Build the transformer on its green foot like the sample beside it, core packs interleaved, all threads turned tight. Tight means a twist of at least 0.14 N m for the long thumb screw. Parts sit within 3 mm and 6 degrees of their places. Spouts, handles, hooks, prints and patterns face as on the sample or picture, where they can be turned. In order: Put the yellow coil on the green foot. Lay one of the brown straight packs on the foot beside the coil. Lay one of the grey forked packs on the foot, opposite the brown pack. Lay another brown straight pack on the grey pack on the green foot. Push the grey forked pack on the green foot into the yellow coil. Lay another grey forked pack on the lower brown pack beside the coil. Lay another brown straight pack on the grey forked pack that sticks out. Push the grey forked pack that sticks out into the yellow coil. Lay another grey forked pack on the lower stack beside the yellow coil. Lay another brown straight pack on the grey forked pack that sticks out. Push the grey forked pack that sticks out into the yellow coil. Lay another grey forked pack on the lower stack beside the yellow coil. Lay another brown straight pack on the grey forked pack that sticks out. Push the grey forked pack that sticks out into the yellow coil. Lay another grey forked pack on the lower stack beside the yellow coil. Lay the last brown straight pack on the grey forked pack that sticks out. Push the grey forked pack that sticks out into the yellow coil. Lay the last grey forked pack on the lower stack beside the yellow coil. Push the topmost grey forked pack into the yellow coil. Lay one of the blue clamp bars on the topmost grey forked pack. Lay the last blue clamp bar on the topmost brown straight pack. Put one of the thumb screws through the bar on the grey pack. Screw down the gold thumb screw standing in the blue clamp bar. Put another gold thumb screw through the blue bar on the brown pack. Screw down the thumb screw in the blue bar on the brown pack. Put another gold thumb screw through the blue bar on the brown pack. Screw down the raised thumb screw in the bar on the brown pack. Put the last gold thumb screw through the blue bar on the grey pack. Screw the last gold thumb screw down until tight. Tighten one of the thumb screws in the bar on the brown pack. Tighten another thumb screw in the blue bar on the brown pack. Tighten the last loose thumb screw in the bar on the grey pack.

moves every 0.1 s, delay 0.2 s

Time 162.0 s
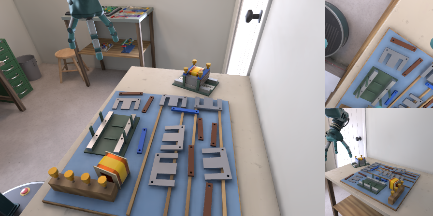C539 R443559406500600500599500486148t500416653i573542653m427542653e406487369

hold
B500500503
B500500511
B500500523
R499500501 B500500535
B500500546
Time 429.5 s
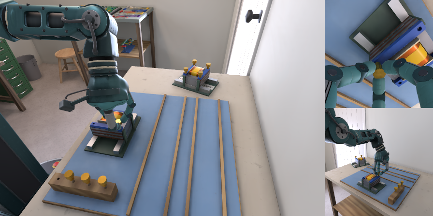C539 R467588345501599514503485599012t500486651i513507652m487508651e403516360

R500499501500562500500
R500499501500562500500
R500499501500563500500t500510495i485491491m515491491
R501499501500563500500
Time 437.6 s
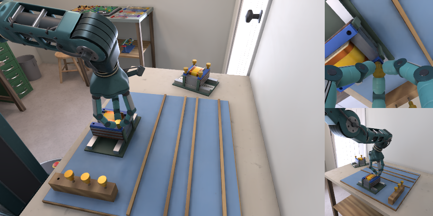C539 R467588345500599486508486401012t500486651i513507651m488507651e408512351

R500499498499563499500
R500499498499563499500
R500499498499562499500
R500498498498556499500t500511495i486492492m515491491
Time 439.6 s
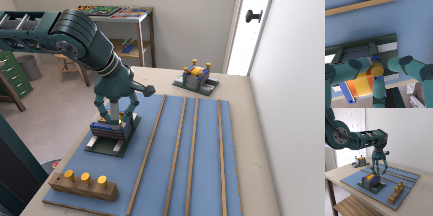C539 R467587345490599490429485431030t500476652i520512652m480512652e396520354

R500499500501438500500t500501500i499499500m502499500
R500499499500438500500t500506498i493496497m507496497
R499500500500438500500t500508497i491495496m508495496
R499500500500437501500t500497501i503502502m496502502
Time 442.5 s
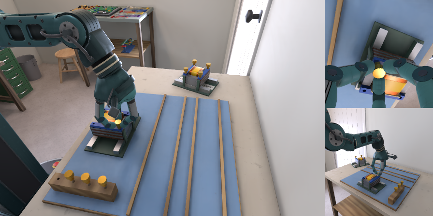C539 R468587345487599505407486535016t500484652i514508653m485509653e394521358

R499500499500560501500t500506498i493496497m508495496
R499500499500563500500t500507497i491495495m510494495
R499500500500563500500t500508496i490494494m512493494
R499500500499562500500t500507497i490494495m511494494
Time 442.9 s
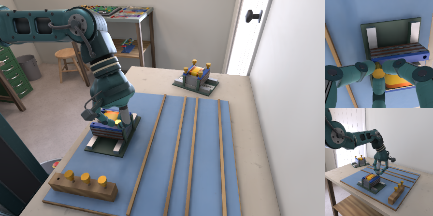C539 R467588344491599512443485581013t500485652i512507652m486508652e397520359

R500500500499563500500t500506497i491495495
R500500500500563500500m510494495
R500499500500563500500
R500499500500563500500
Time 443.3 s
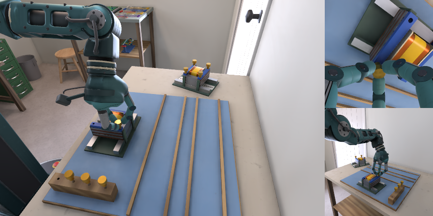C539 R467588345502599514516486598013t500486652i512507652m486508652e405514359

R500500500501562500500
R501499500501563500500
R501499500501563500500
R501499500501563500500
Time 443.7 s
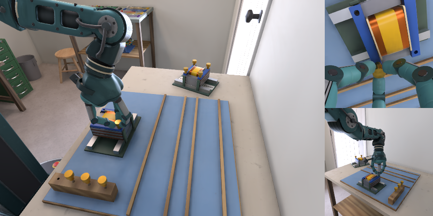C539 R467588345513599505591486539013t500486651i513507652m486508652e413508357

R501499499501563499500
R501500499500564499500
R501500499500564499500
R501499499501564499500t500507497i489494495
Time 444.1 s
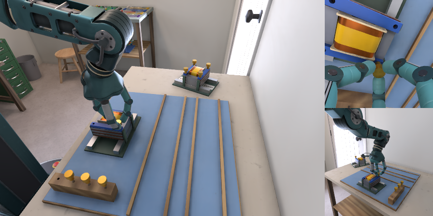C539 R467588345512599493588486454013t500486652i513507652m487508652e415506353

R501499498501563499500
R501500498501563499500
R501500498500564498500
R500499498500564498500t500506497i491495495m509495495
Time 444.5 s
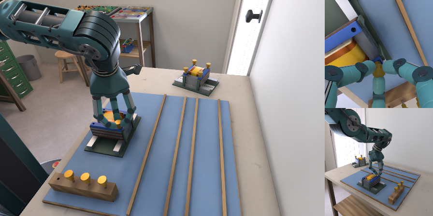C539 R467588345501599486520486403013t500485652i513507652m487508652e408512351

R500499498500564499500i492495495m508495495
R500500498500563499500i492495496m508496496
R500500498499562499500
R500499499499557498500t500505498i494497497m506496497
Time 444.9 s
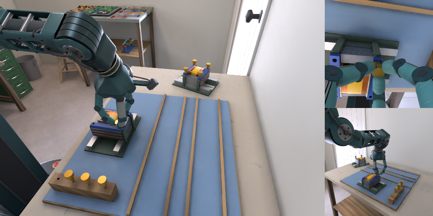C539 R468588345490599489437485424013t500485652i512507652m487508652e399518353

R500499499499541498500t500501499i498499499m502499499
R500499499500523498500t500499500i501500500m499500500
R500499500500510499500t500499500i501501500
Rt500498500i502501500m499501500
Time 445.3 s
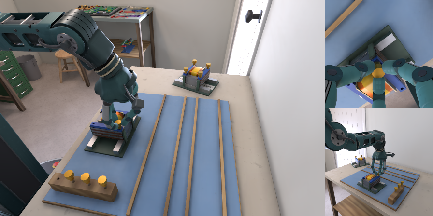C539 R468588345485599499402485489014t500484652i513507652m486508652e394521356

Rt500498500i502501500m498501500
Rt500497500i503502500m497502500
Ri503502500
Rt500500501i501501500m499500500
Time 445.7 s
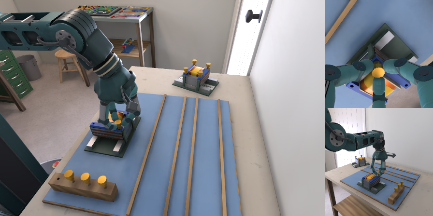C539 R467588345486599500401486498018t500482652i514508652m485509652e394521356

R500499500t500496500i505503500m496502500
R500497500t500498500i501501500m499500500
R501493499t500497500i503502500m497502500
R502488498500499500500
